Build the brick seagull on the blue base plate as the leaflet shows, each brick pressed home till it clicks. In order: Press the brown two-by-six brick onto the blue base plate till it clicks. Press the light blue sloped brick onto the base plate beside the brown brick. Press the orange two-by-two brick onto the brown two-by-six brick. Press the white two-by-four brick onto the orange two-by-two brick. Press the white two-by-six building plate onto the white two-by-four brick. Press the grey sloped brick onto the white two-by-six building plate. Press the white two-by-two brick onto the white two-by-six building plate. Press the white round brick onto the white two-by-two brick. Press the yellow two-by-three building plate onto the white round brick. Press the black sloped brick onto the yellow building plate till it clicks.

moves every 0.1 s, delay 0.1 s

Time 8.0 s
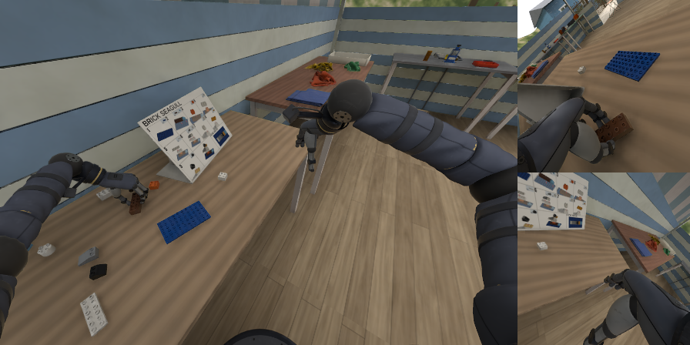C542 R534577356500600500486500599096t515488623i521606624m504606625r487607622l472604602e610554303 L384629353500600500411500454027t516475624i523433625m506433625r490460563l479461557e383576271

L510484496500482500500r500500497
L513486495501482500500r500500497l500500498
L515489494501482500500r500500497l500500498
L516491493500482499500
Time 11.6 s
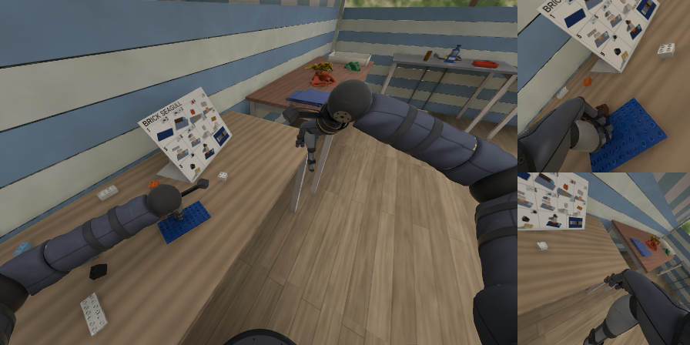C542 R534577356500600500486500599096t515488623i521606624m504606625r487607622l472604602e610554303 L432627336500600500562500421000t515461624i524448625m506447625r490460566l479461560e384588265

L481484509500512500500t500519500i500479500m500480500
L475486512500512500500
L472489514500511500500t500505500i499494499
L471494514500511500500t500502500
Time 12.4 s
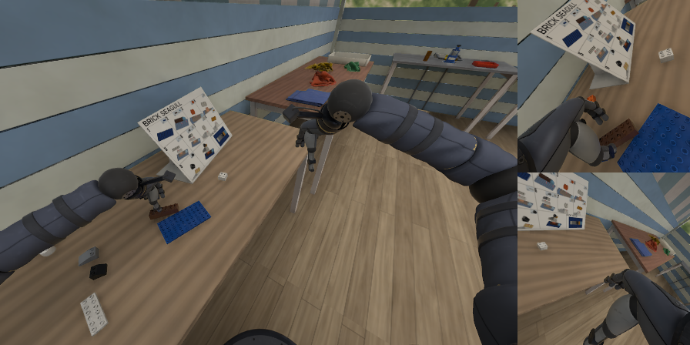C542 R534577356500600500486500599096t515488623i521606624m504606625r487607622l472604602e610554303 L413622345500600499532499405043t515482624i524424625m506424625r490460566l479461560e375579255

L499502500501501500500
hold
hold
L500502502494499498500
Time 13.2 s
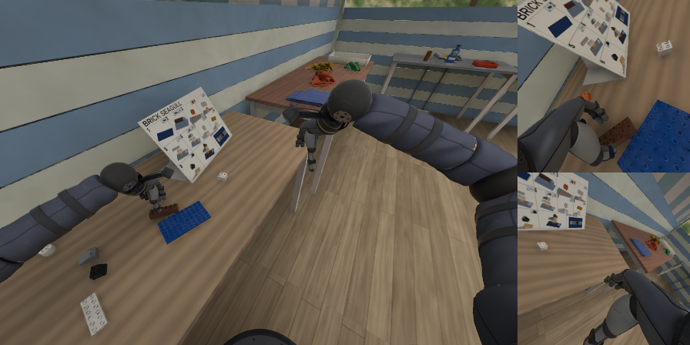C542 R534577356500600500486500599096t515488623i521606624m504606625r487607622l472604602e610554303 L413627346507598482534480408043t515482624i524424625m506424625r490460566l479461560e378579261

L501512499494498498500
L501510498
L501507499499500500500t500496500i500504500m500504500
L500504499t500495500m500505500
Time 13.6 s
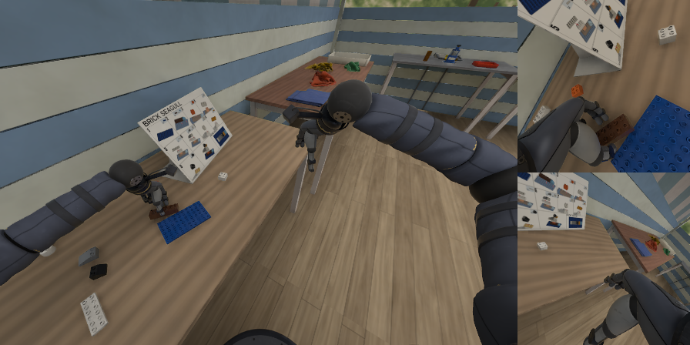C542 R534577356500600500486500599096t515488623i521606624m504606625r487607622l472604602e610554303 L414631345509597476535474410042t515482624i524425625m506425625r490460566l479461560e379581263

L500503499t500495500i500504500m500505500
Lt500496500i500504500m500505500
Lt500496500i500504500m500505500
L500500500i500504500m500505500
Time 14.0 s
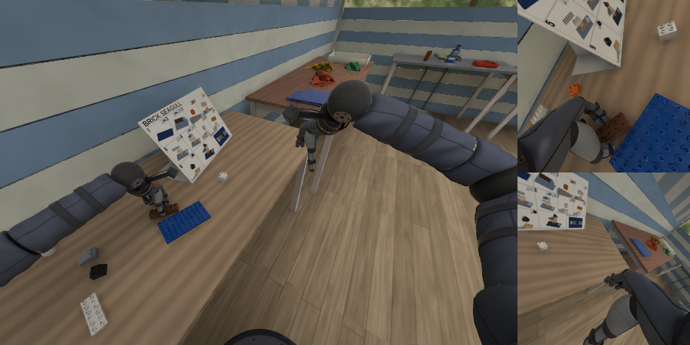C542 R534577356500600500486500599096t515488623i521606624m504606625r487607622l472604602e610554303 L414632345509597476535474410031t515476624i524431625m506431626r490460566l479461560e379581263

Lt500501500i500504500m500501500
Lt500498500i500501500m500502499
Lt501490498i499503499m500504498r500500498l500500499
L500499500501499500500t501483496i499505498m500507497r500500497l500500497
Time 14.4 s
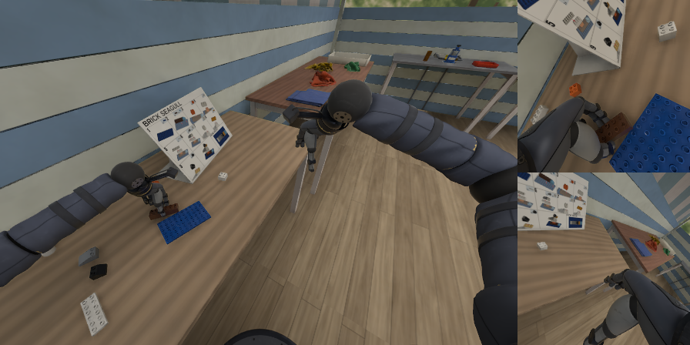C542 R534577356500600500486500599096t515488623i521606624m504606625r487607622l472604602e610554303 L414632345509597476535474410030t515477625i524432625m506433625r490460566l479461560e379581263

L500496499503496501500t501482495i499507498m500508497
L501492498505493502500i499508498m499509497r500500497l501499497
L506486496506491502500r500500497
L512482494506491503500l501499498
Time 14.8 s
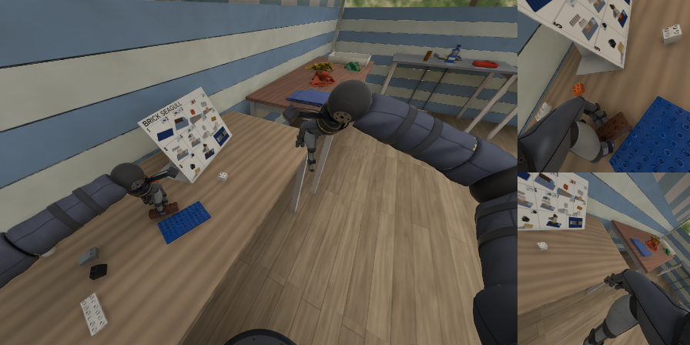C542 R534577356500600500486500599096t515488623i521606624m504606625r487607622l472604602e610554303 L414630345509598481542480412027t515474624i523432625m506433625r490460562l479460556e379581262

L521484490505491504500m500509497r500499497l500500498
L530488487505491503500
L534493486505491503500r500499497l500500498
L533500485505491504500
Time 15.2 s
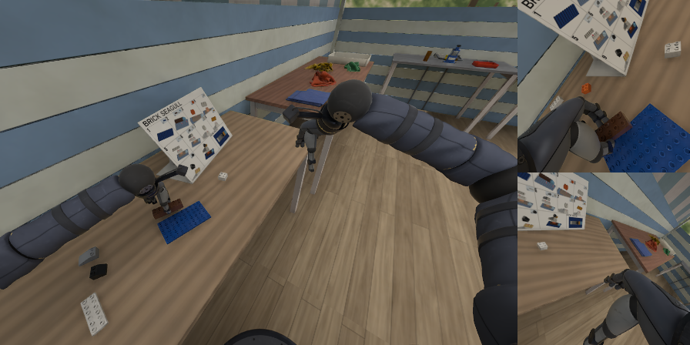C542 R534577356500600500486500599096t515488623i521606624m504606625r487607622l472604602e610554303 L426623340505600492557491418027t515474624i523432625m506433625r490459559l479460553e382583265

L526508488504492503500
L516513493503494502500r500499498l500499498e510509507
L507512497
L501508499
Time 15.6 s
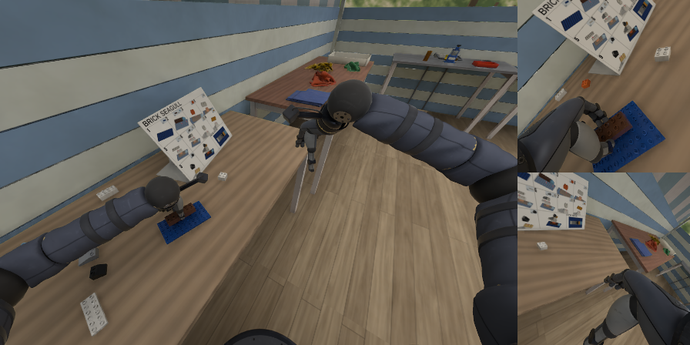C542 R534577356500600500486500599096t515488623i521606624m504606625r487607622l472604602e609554303 L434627337502600497564497423027t515474624i523432625m506433625r490458557l478459552e386587268

L500504500
L500501500
hold
hold
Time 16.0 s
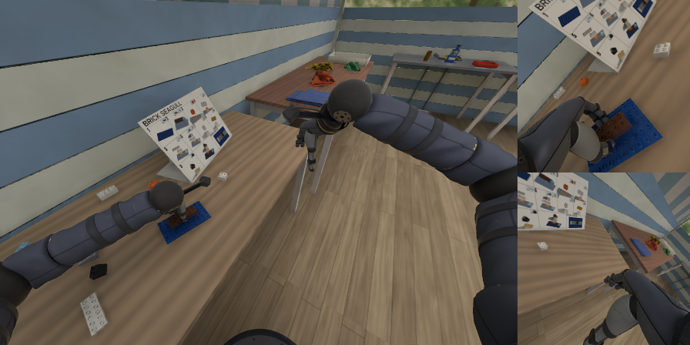C542 R534577356500600500486500599096t515488623i521606624m504606625r487607622l472604602e610554303 L434629337502600497564497423027t515474624i523432625m506433625r490458556l478459551e386587268

L501500500
L501501499
L501503499
L500503500
L500503500
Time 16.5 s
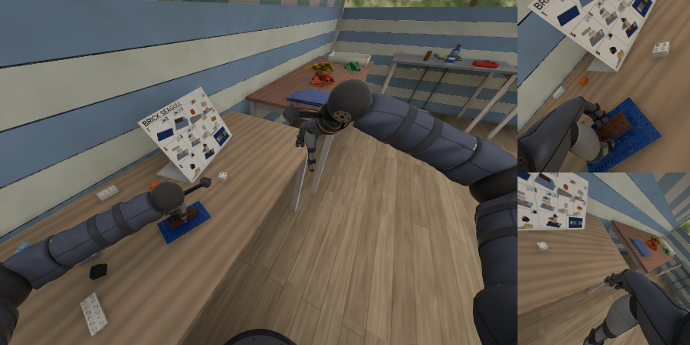C542 R534577356500600500486500599096t515488623i521606624m504606625r487607622l472604602e610554303 L434630337502600497564496423027t515474624i523432625m506433625r490458556l478459551e386588268

L500503500
hold
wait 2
Lt500492498i500504499m500504499
L500498499t500501500i500501500m500501500
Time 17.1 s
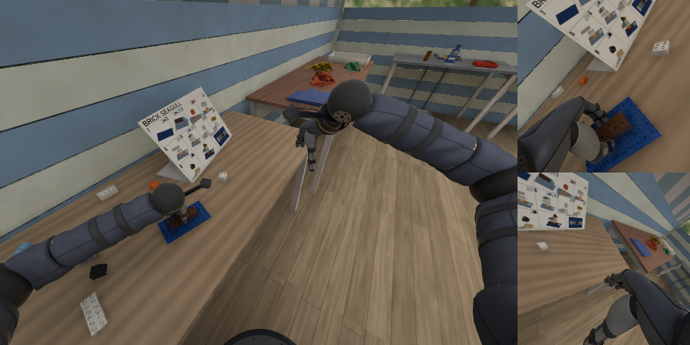C542 R534577356500600500486500599096t515488623i521606624m504606625r487607622l472604602e610554303 L434630337502600497564497423027t515474624i523432625m506433625r490458556l478459551e386588268

L500496499t500501500i500498500m500499500
L500493500t500502500i500497500m500497500
L501489500t500503500i500496500m500496500
L502487498499500499500i500497500m500496500
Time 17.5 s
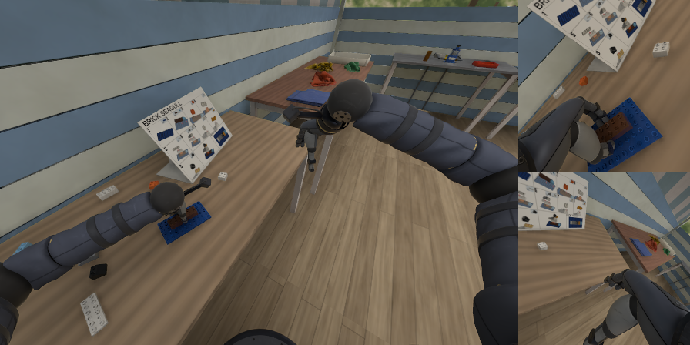C542 R534577356500600500486500599096t515488623i521606624m504606625r487607622l472604602e610554303 L434628336502600497564496423032t515477624i523430625m506431625r490458556l478459551e386587268

L504490495496500497500i500498500m500496500r500501502l500501502
L506494492494500495500i500498500r500502506l501502505
L507497491493500495500t500501500r500501506l500501504
L507499492494500495500
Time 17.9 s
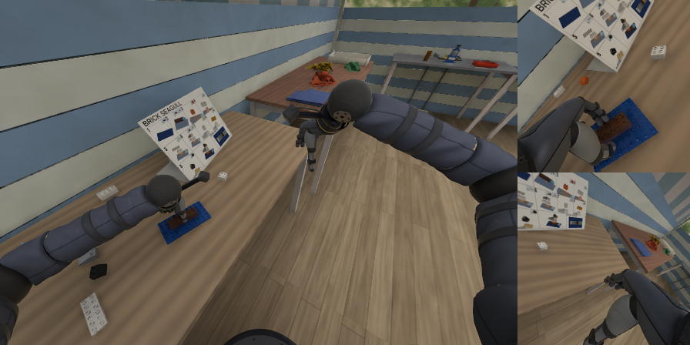C542 R534577356500600500486500599096t515488623i521606624m504606625r487607622l472604602e610554303 L437624334507599491564488424038t515479624i523427625m506426625r490460560l478460554e386587269

L504502495r500500502l500500502
L501506498499500499500r500501503
L500508499r500500502
L500508500r500500502l501500502
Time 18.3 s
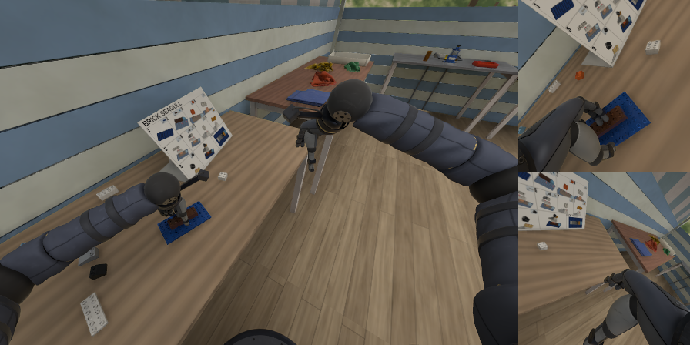C542 R534577356500600500486500599096t515488623i521606624m504606625r487607622l472604602e610554303 L438625332511599487563483424038t515480624i523427625m506427625r490460564l478460557e387587269

L500511499m500498501r500500502
L500513499i501497501m500497501
L501516498m500496502l500500501
L501518498i501494501m500495503
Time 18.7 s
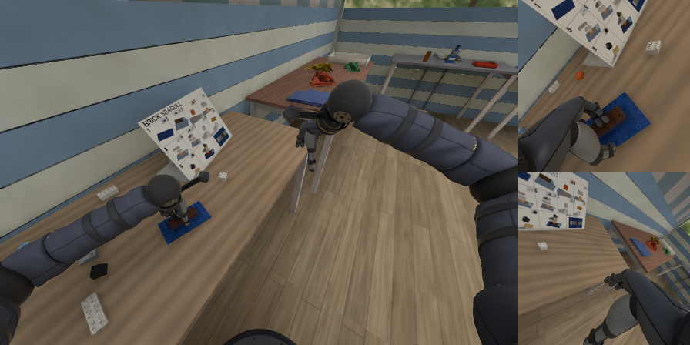C542 R534577356500600500486500599096t515488623i521606624m504606625r487607622l472604602e609554304 L438626333510599489563485424035t515480624i523430624m506429623r490460566l479460559e386588269

L501521497i501493502m501494504
L502524497i501492502m501493504
L502527496i501490502m501492505
L502529496i502489502m501490505e500506496
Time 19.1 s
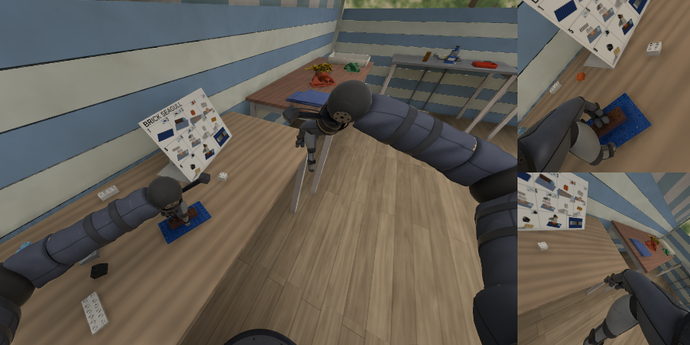C542 R534577357500600500486500599096t515488623i521606624m504606625r487607622l472604602e609554305 L438626334509599492564488424034t515480624i523432624m506430622r490460566l479460559e386589269

L502530496i502487502m501489506
L502530496493501497500i502486502m502488506
Li502485502m502487507
Li502484502m502486507
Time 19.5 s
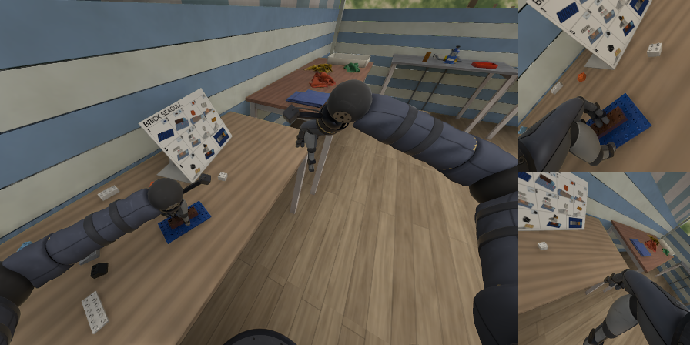C541 R534577357500600501486499599096t515488623i521606624m504606625r487607622l472604602e609554305 L438626334508599493564490424035t515480624i523431624m506430622r490460566l479460559e386588270

L502529496i502483502
L502524496i503482502m502485507
L502518496i503482501m502485507
L502513497i503483501
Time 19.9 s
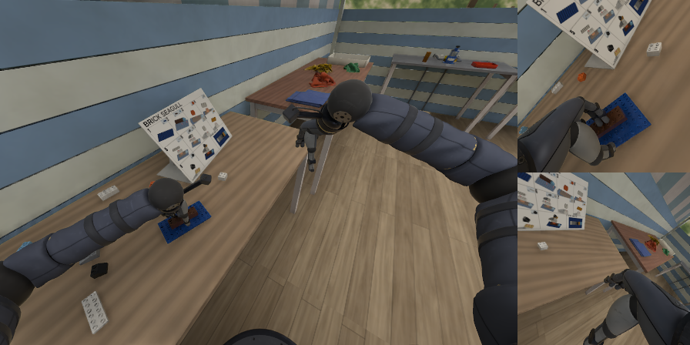C542 R534577357500600500486499599096t515488623i521606624m504606625r487607622l472604602e609554305 L438626333508599492564489424038t515480624i524428625m506427624r490460566l479460559e386588270

L502508498
L501505498
L500502500i501489500
L500500501i500492500m501494502
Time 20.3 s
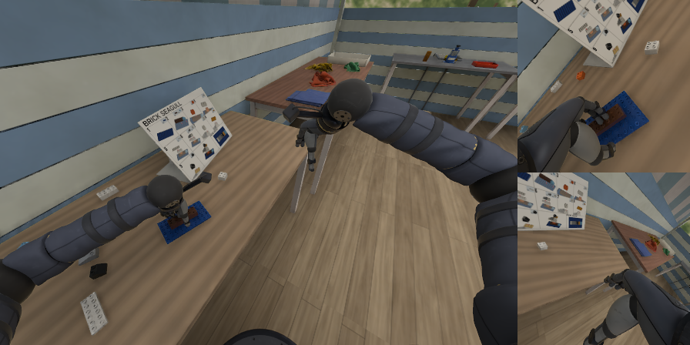C542 R534577356500600500486500599096t515488623i521606624m504606625r487607622l472604602e609554304 L439624331509599488563485424045t515480624i525420626m507421628r490460566l479460559e387587270

L499499502499500499500t500502500i500493499m501494501
L495500506502500501500i500497499m500496500
L491502510505500504500t500502500i499500499m500498499
L489503512507500506500i499509500m499501499
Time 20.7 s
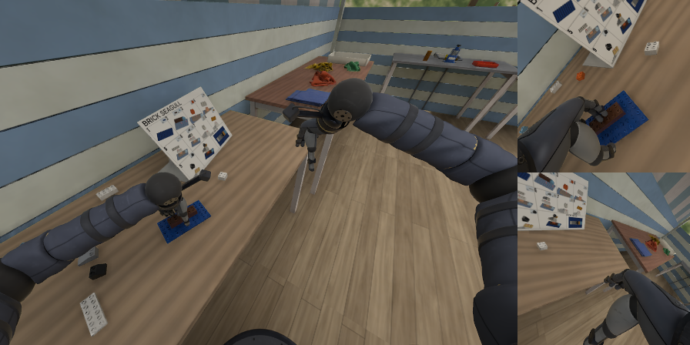C542 R534577356500600500486500599096t515488623i521606624m504606625r487607622l472604602e609553303 L438624332508599490563487424052t515482624i525413625m508416629r490460566l479460559e387587269

L490503511507500506500i499510500m499503498
L494503507m499505498
Lm499505498
Lm500504498
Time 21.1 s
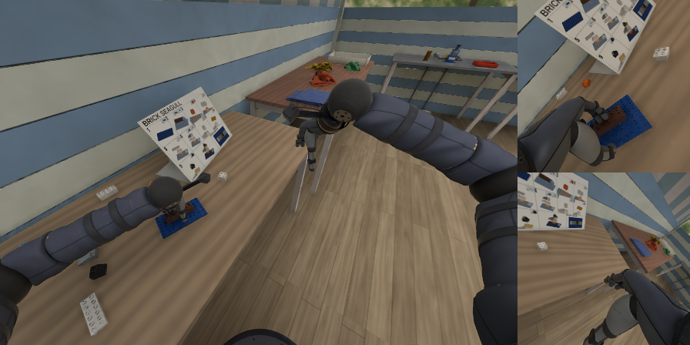C542 R534577356500600500486500599096t515488623i521606624m504606625r487607622l472604602e610553303 L434625337502600497564497423046t515482624i524423625m506421626r490460566l479460559e386587269

Li500501500m500503499
L499500501
L495501505501499501500
L491502510502499501500
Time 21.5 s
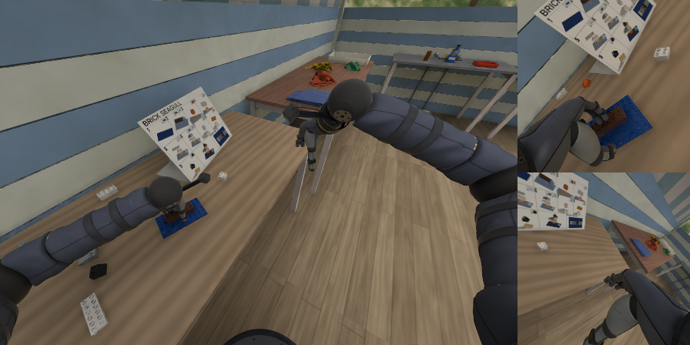C542 R534577356500600500486500599096t515488623i521606624m504606625r487607622l472604602e610554303 L434625337501600497564497423044t515482624i524424625m506424625r490460566l479460559e386586269

L490505512502499501500
L490507511502498501500
L495508506
L499508501t500497500i500504500m500504500
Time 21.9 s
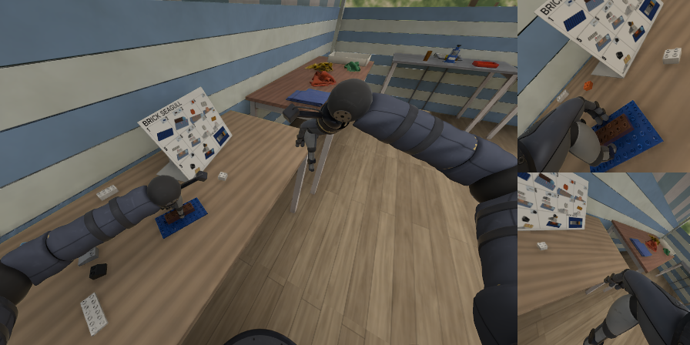C542 R534577356500600500486500599096t515488623i521606624m504606625r487607622l472604602e610554303 L429628342500600500566500425044t515482624i524424625m506424625r490460566l479460559e386587268

L500506500t500496500i500505500m500505500e499499499
L500504500t500496500i500505500m500505500
Lt500496500i500505500m500505500
Lt500497500i500505500m500505500
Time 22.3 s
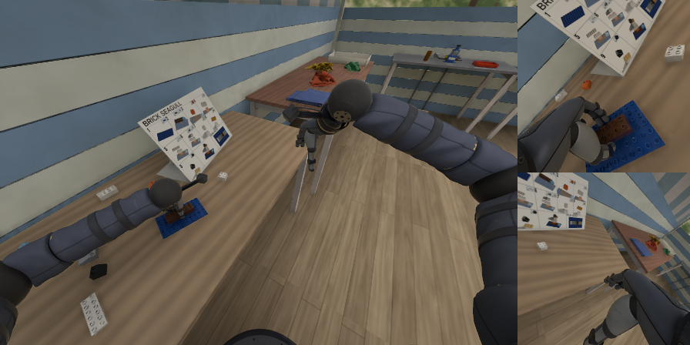C542 R534577356500600500486500599096t515488623i521606624m504606625r487607622l472604602e610554303 L429630342500600500566500425035t515479624i524429625m506429625r490460566l479460559e386587268

Lt500496500i500505500m500505500
Lt500496500i500505500m500505500
Lt500499500i500501500m500501500
Lt501495499i499502499m500502499r500500499
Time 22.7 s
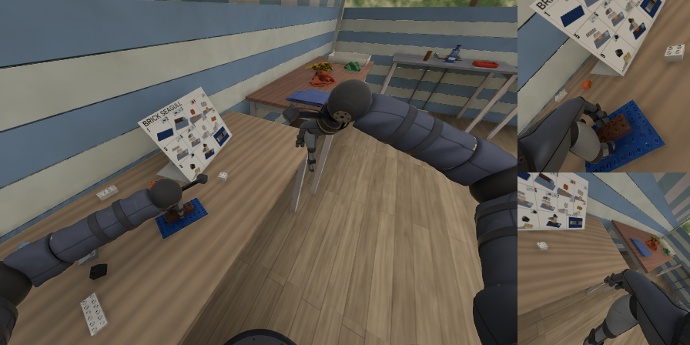C542 R534577356500600500486500599096t515488623i521606624m504606625r487607622l472604602e610554303 L429630342500600500566500425029t515477625i524434626m506433626r490460566l479460559e386587268

Lt501489498i499504499m500504498r500500497l500500498
Lt501486497i499506499m500506498
L500499500t501487497i499506498r500500497l501500497
L501498499t501487497i499508498m499507498r500500497
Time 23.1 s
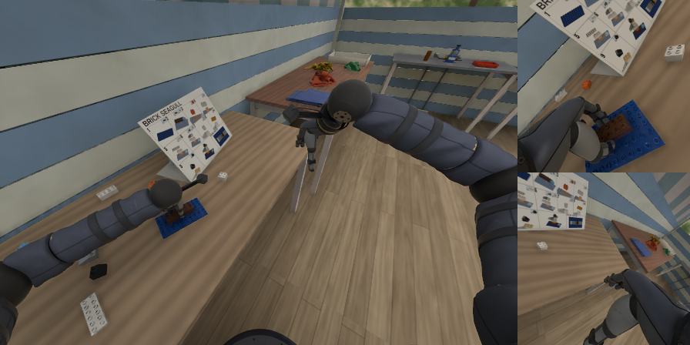C542 R534577356500600500486500599096t515488623i521606624m504606625r487607622l472604602e610554303 L429630342500600500566500425027t515476624i524434626m507433625r490460563l479460557e386587268

L502498498500501500500t501487497r500500497l501499498
L502500498r500500497l500499498
L501501499r500500497l500500498
L500502500l500500498
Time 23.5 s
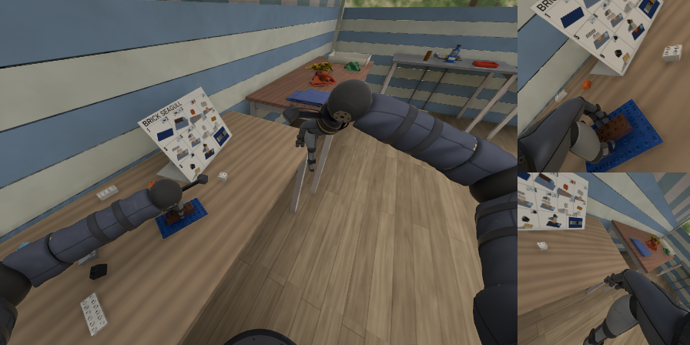C542 R534577356500600500486500599096t515488623i521606624m504606625r487607622l472604602e610554303 L430630341500600500565500424027t515476624i523434626m506434625r490460560l479460554e386587268

L500503500r500499498l500499498
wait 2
L500500500t500490498i500505499m500505498r500499499l500500499
L500499500t500497500i500502500m500502500r499500500
L500496500t500501500i500499500m500499500r500501500l500500501
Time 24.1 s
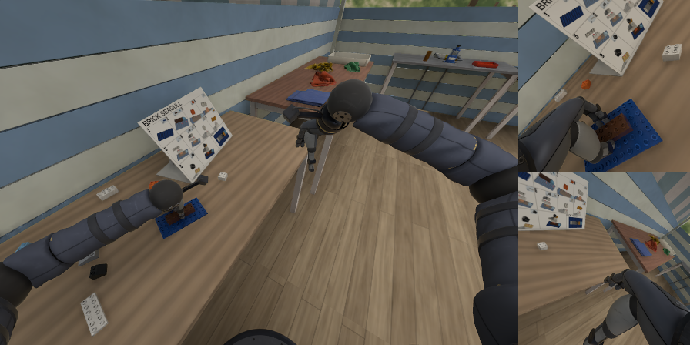C542 R534577356500600500486500599096t515488623i521606624m504606625r487607622l472604602e610554303 L430630341500600500565500424027t515476624i524434626m506434625r490459557l478459552e386587268

L500492500t500502500i500498500m500498500r500501501l500500501
L500488500t500503500i500496500m500497500
L501486498499500499500t500504500i500496500m500496500
L504489494495500496500t500503500i500494500m500494500r500500502l500500502
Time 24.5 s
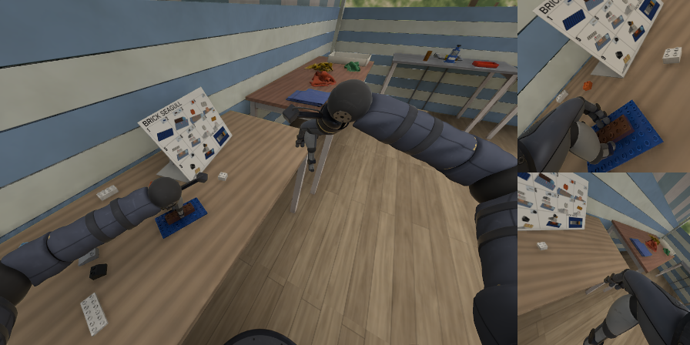C542 R534577356500600500486500599096t515488623i521606624m504606625r487607622l472604602e610554303 L430625341500600499565499424035t515480625i524430626m506430626r490460558l478459553e386586269

L507493491492500493500t500501500r500499505l501503503
L508497491492500493500l501502504
L507500492493500494500r500501503l500500502
L504503495496500497500r500500502l500500502
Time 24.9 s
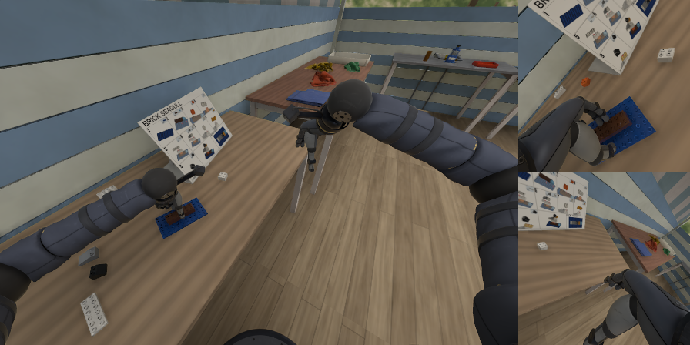C542 R534577356500600500486500599096t515488623i521606624m504606625r487607622l472604602e610554303 L434624337509599490565486425040t515481625i524426626m506426626r490459563l479461556e386586269

L501506498498500499500r500500502l500500502
L500507499r500500502
L500507500l500500502
L500508500i500499500r500500501
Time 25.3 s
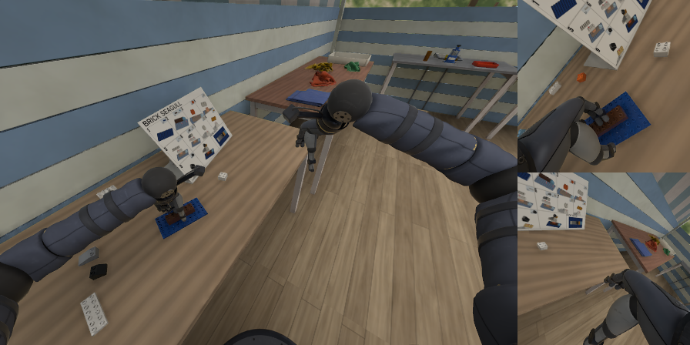C542 R534577356500600500486500599096t515488623i521606624m504606625r487607622l472604602e609554303 L434625336511599487564483425039t515481625i524427626m506427625r491460565l478461558e386586269

L501510499
L501513498m501498501
L501514498i500497500
L501515498
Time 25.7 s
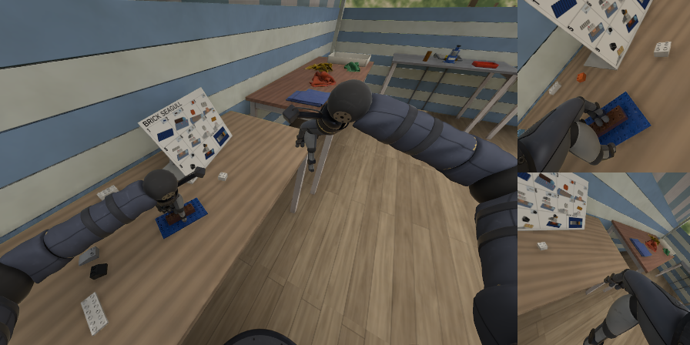C542 R534577356500600500486500599096t515488623i521606624m504606625r487607622l472604602e609554304 L434627337511599488565484425037t515481625i523429625m506428624r490460566l478461559e386587269

L502517498i500495501m501496502
L502520497i501493501m501495503
L502522497i501492501m501494504
L502525497i501491501
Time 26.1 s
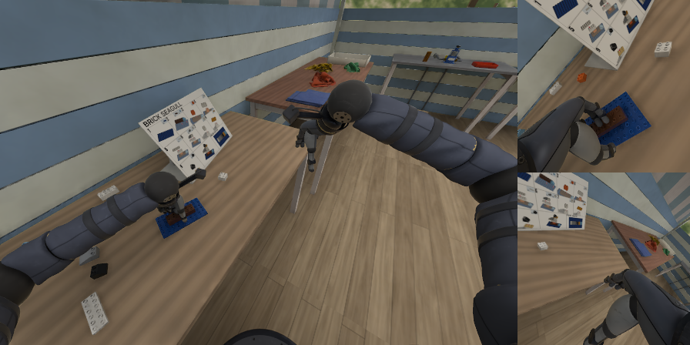C542 R534577356500600500486500599096t515488623i521606624m504606625r487607622l472604602e609554304 L434627338509599491565487425036t515481625i523431624m506429623r490460566l478461559e386588269

L502527497i501490502m501493505e500505497
L503527496i501488502m502491506
Li501487502m502490506
Li501486502m502490506
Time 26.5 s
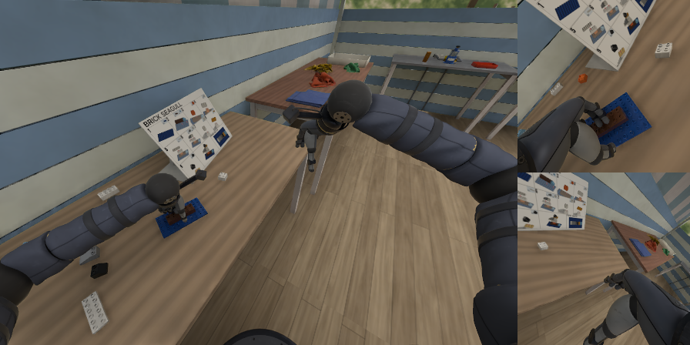C542 R534577357500600500486499599096t515488623i521606624m504606625r487607622l472604602e609554305 L433627338508599492565489425036t515481625i523431624m506429622r490460566l478461559e385587270

Li502485502m502489507
L502526497i502484502m502488507
L503521496i502484502m502488507
L503515496i502483502m502488507
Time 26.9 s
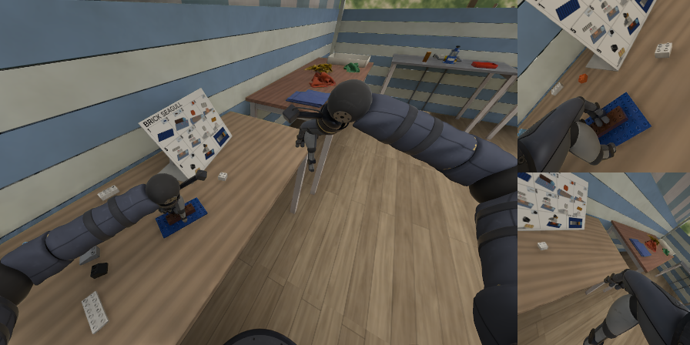C542 R534577357500600501486499599096t515488623i521606624m504606625r487607622l472604602e609554305 L434627338508599492565489425037t515481625i523429625m506428623r490460566l478461559e385587270

L503510496m502489506
L503505497i501486500
L502502498
L501500499i501492499m501495502
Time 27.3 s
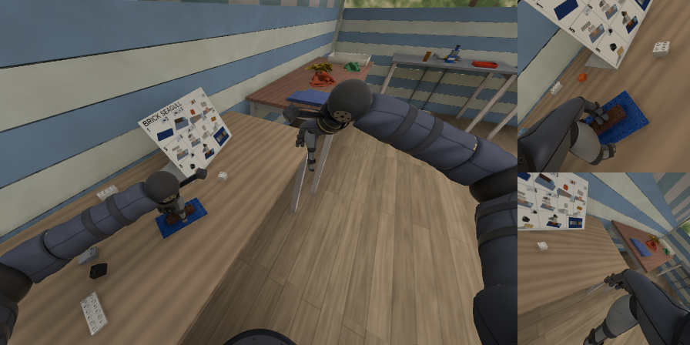C542 R534577356500600500486500599096t515488623i521606624m504606625r487607622l472604602e609554304 L435625335509599489565485425046t515481625i524420626m507421628r490460566l478461559e386586270

L501498500i500496500m501498501
L500496500t500502500i500498500m500497500
L500492500i499507500
L499488500i499509500m499504497
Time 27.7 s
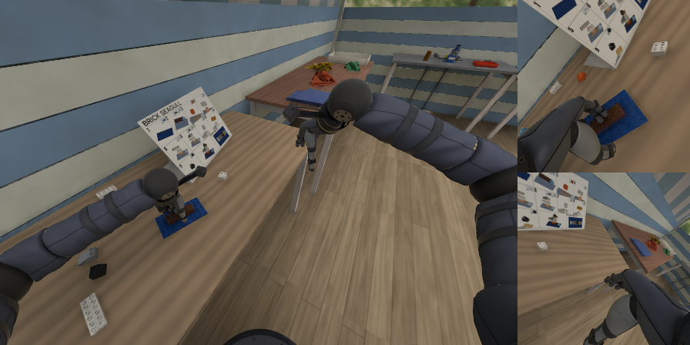C542 R534577356500600500486500599096t515488623i521606624m504606625r487607622l472604602e610553303 L436624334511598487564483425051t515482625i525415626m508417629r490460566l478461559e386585269

L494483499501502500500i499508499m499507496
L487480497501504501500
L473482494501505501500
L461486491501505501500e473482471
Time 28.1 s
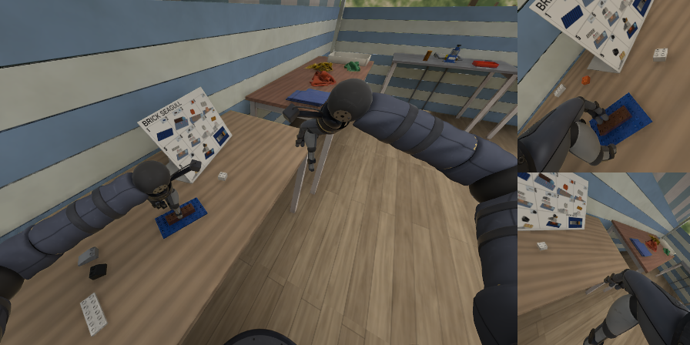C542 R534577356500600500486500599096t515488623i521606624m504606625r487607622l472604602e609553303 L431616334510599487561484423044t515483625i523424625m507423625r490460566l478461559e381581266

L453490489502505501500e471479463
L451493489502505501500
L451496489501505501500
L451497490501505501500
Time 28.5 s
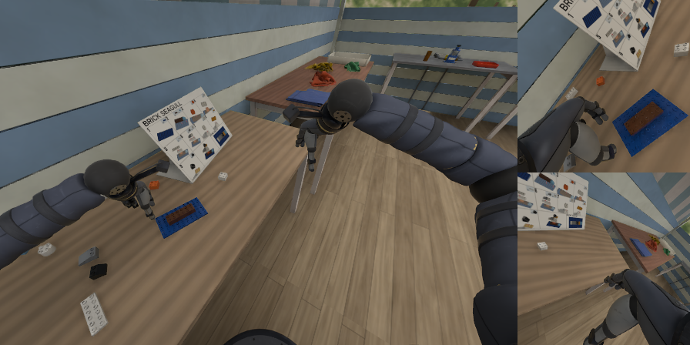C542 R534577356500600500486500599096t515488623i521606624m504606625r487607622l472604602e610554303 L411612329507599489556487418044t515483625i523424625m507423625r490460566l478461559e370573248

L450497490502505501500
L450498489502505501500
L450500489501505501500
L451500490501504501500
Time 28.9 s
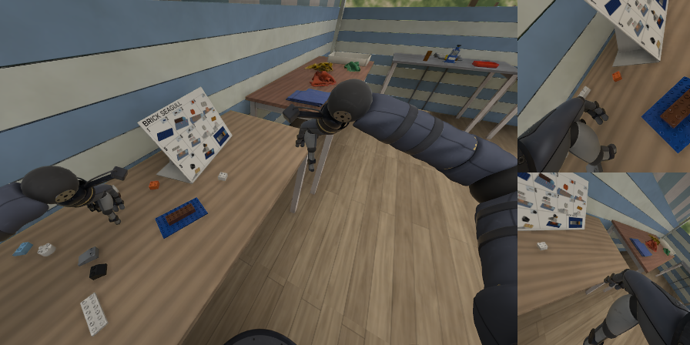C542 R534577356500600500486500599096t515488623i521606624m504606625r487607622l472604602e610554303 L389611324505599491549489413044t515483625i523424625m507423625r490460566l478461559e365563231

L451500490502504501500
L450501489502505501500
L450502489502505501500
L451503489502505501500
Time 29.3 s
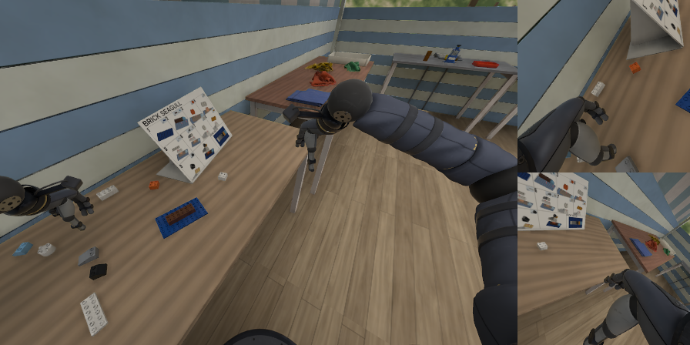C542 R534577356500600500486500599096t515488623i521606624m504606625r487607622l472604602e610554303 L367611319503600493543492410044t515483625i523424625m507424625r490460566l478461559e364554219

L451503489502505501500
L450504490502505501500
L450505490501505501500
L451506489501505500500
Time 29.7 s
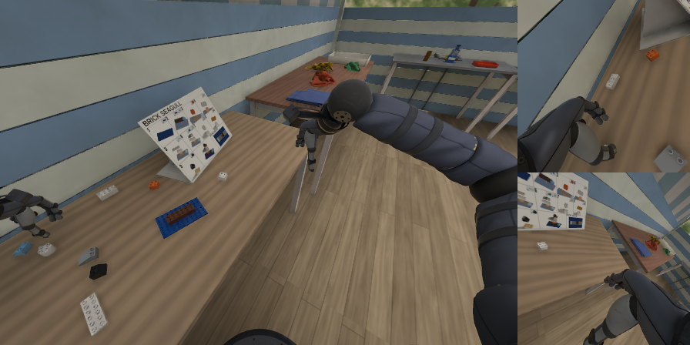C542 R534577356500600500486500599096t515488623i521606624m504606625r487607622l472604602e610554303 L345613314502600495536495407044t515483625i523424625m507424625r490460566l478461559e364550215

L452508489502505500500
L454511490502505501500
L462513492502505502500
L471513494502505501500
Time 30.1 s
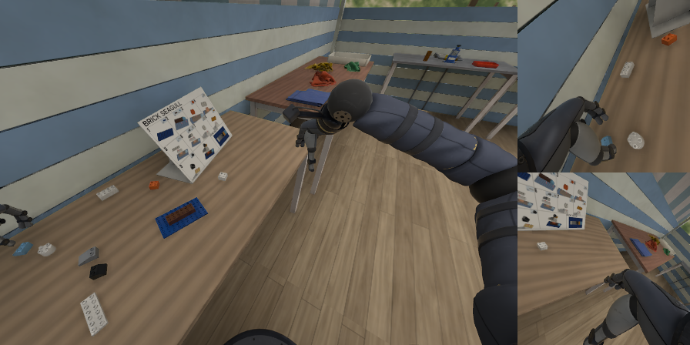C542 R534577356500600500486500599096t515488623i521606624m504606625r487607622l472604602e610554303 L324617309501600498529497404044t515483625i523424625m507424625r490460566l478461559e364553218

L483512496501505501500
L492510498501504501500
L498506499501503501500
hold
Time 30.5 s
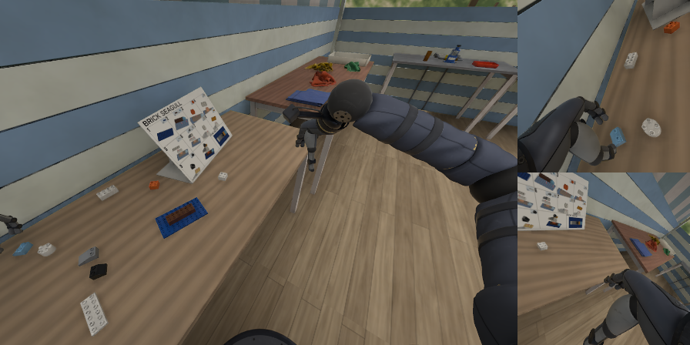C542 R534577356500600500486500599096t515488623i521606624m504606625r487607622l472604602e610554303 L318622308500600500523500403044t515483625i523424625m507424625r490460566l478461559e364556220

hold
L500499500
L500500500
L500506500
L500512501500501500500
